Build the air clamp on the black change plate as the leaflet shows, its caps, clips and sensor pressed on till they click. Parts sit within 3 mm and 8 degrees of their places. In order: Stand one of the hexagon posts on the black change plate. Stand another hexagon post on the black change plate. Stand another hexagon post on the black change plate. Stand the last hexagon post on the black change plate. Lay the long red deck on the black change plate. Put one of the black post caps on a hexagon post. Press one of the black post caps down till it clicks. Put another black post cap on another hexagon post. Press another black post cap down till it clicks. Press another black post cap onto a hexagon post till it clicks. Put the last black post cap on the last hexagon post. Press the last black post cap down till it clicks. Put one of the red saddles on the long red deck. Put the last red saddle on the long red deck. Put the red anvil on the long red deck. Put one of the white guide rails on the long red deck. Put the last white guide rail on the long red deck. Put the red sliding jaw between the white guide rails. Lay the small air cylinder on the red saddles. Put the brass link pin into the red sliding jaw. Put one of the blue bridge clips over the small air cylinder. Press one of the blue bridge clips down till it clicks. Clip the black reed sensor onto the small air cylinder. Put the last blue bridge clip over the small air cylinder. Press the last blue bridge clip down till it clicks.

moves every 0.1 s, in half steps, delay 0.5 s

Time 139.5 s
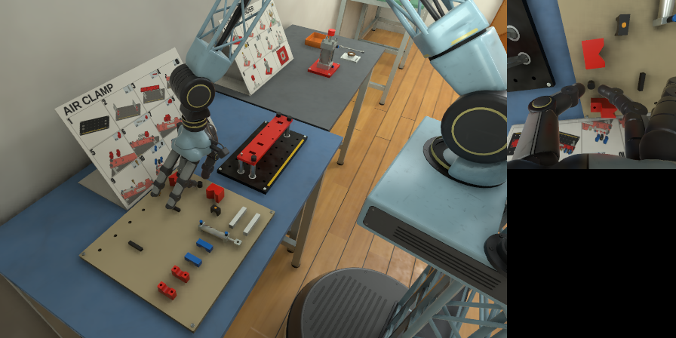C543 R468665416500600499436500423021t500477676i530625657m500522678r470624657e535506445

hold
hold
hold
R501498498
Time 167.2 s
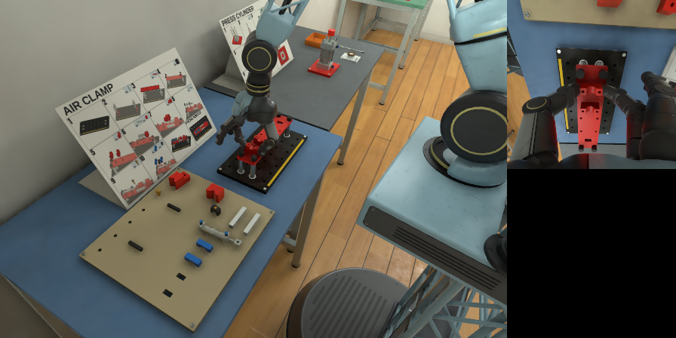C543 R505651437499600499413499549034t500470675i530594677m500527678r470595677e559479430

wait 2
Rt500513496m500479493
Rt500506498m500490497
Rt500499500m500500501
Rm500501500
Rt500499500
Rm500500499
Rt500498500m500501500
Rt500497500m500502500
Rm500502500
Rt500499500i500504498m500502500r500504498
Ri500516491m500502500r500516491
R500496500t500498500i500517491m500504500r500523486
R500492500t500499500i500516490m500502500r500522486
R500480500t500497500i500516489m500503500r500515489
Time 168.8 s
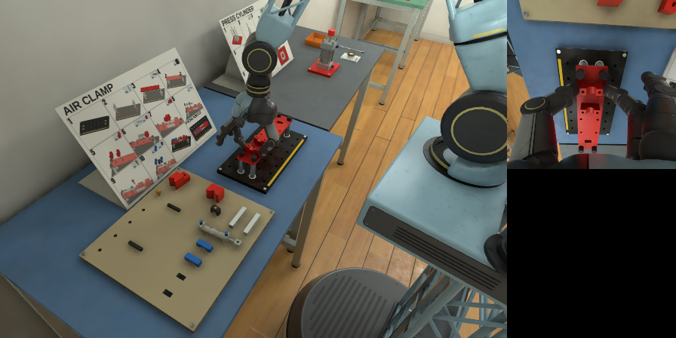C543 R505651437499600499413499549041t500466675i530594677m500531678r470595677e559479430

R500466500i500513490r500508493
R484462478r500504496
R462468451502500504500i500503497
R441488425504500505500i500502498r500502498e478498469
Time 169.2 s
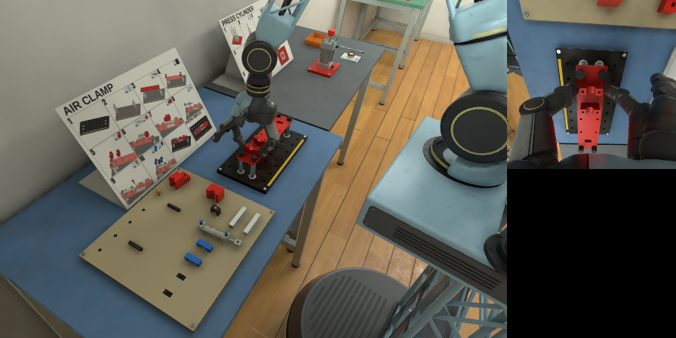C543 R504650437498600499413499549046t500465675i530611668m500534678r470616665e559479430

R432508411504500505500i500502498e461514488
R432518414504500508500i500504496e448520483
R436520419504500508500e445516464
R447520430502500507500
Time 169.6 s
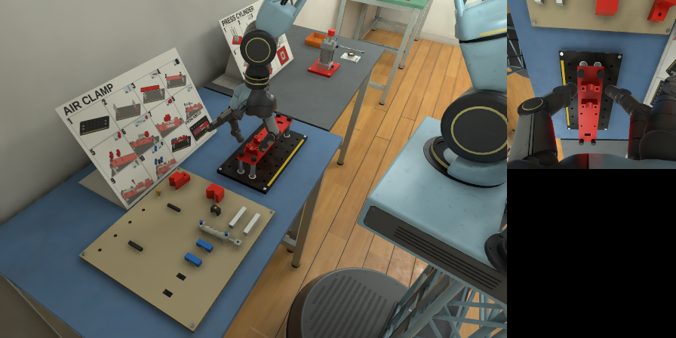C543 R501643433497600500413498549049t500463675i530623659m500535678r470623658e562475424

R461524448502498504500
R474526471
R488526486500500503500
R498520496
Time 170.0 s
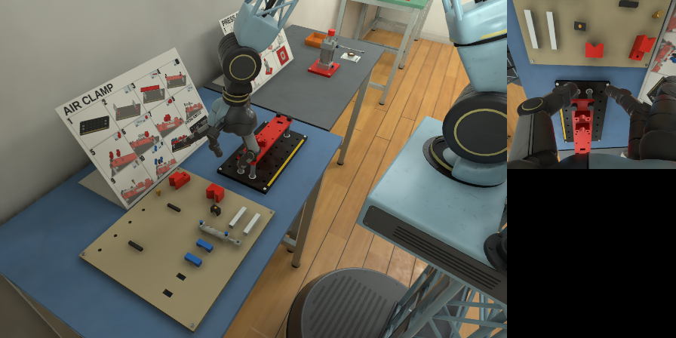C543 R486646414493600503413492549049t500462675i530622659m500535678r470624657e552478419

hold
R502502501
hold
hold
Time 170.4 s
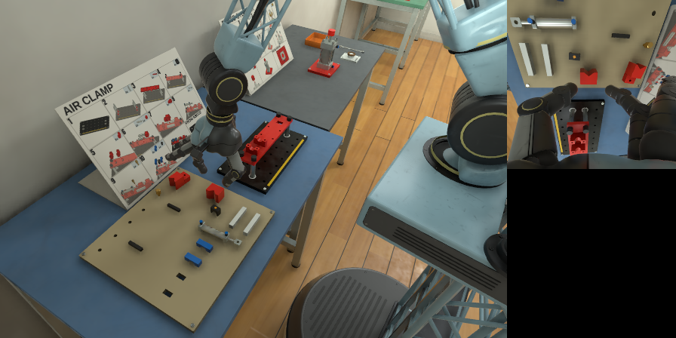C543 R480652407491600504413490549049t500462675i530622659m500535678r470624657e543482413

R500500500
hold
hold
R502514501501502498500
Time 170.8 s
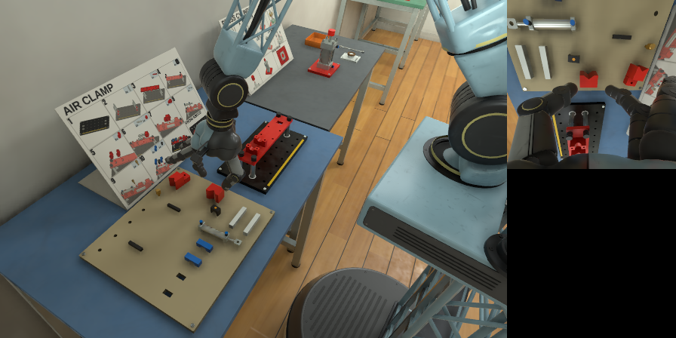C543 R480653407490599504413490549049t500462675i530622659m500535678r470624657e542482413

R503530500
R501538498501502498500
R500534500
R500526500
R500520500t500501500i500503497m500498500
R500512500i500502498
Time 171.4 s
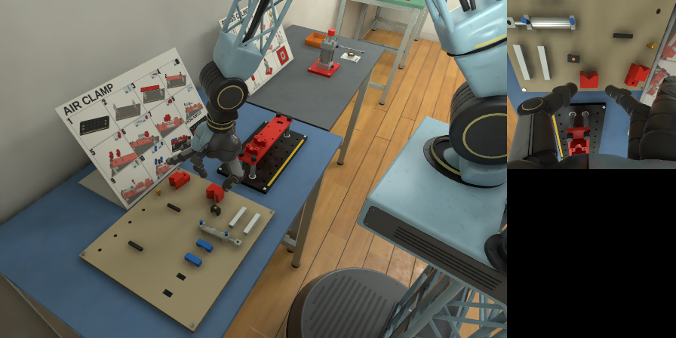C543 R480655407491600504414490550049t500462675i530622659m500535678r470624657e541483412

R502508501t500506499i500500499m500490498r500497503
Rt500502500i500503497m500498500r500501500
Rt500504500m500496500
Rt500503501m500497501r500501499
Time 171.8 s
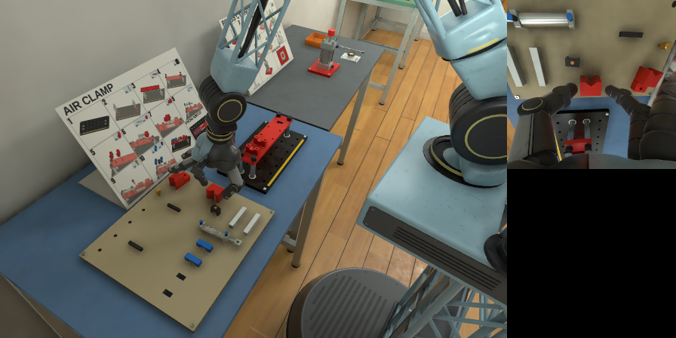C543 R480662407492600505414490550049t500463675i530622659m500535678r470624657e534488410

Rt500504501
Rt500504500m500496500
Rt500504499i500504497m500493498r500499501
Rt500511497i500500499m500482494r500494505
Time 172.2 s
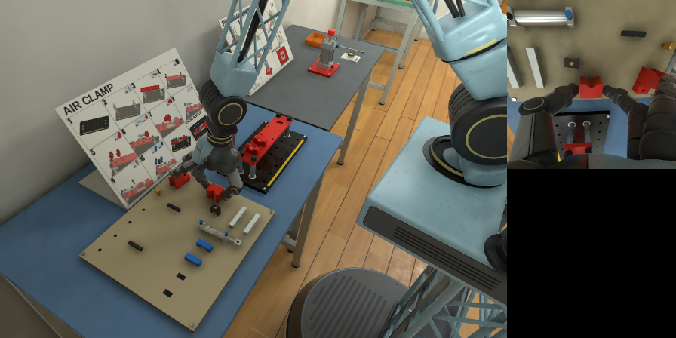C543 R480663407492600505414490550041t500466675i530619662m500530677r470624657e533489410

Rt500518494i500496503m500472489r500493506
Rt500518494i500492506m500472489r500492506
R500494500t500520493i500492506m500472489r500492506
R500462500i500492506r500492506
R503424502i500492505r500492505
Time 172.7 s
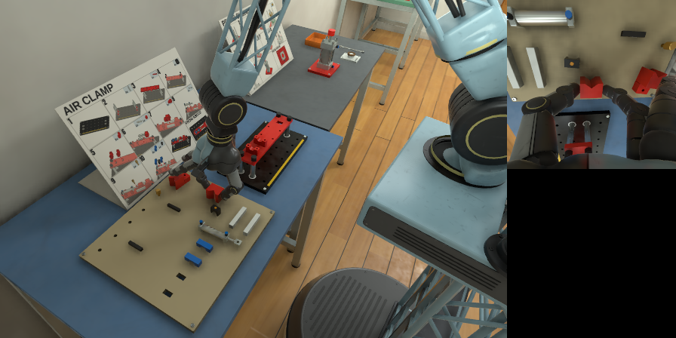C543 R480663407492600505414490550037t500468676i530621661m500528678r470624657e533488410

R516400522t500519494i500492505r500492505e587440508
R530398543i500492505r500492505e597436498
R547422570i500492505r500492505e590446497
R563450595i500492504r500492505e574460498
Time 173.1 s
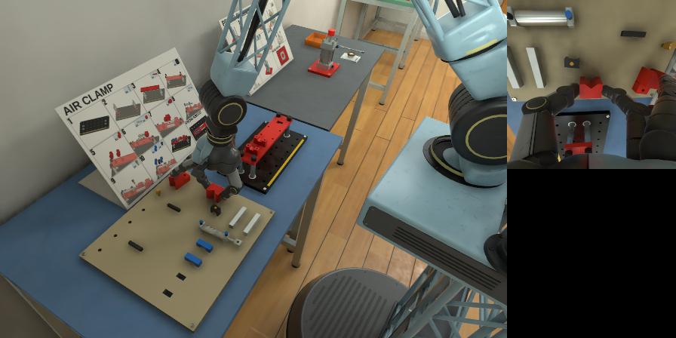C543 R480662407492600505414490550033t500469675i530614666m500526677r470614665e536487410

R571474611r500493504e556474502
R575484614e541482506
R576490612i500496502e531486508
R575492614e526492509
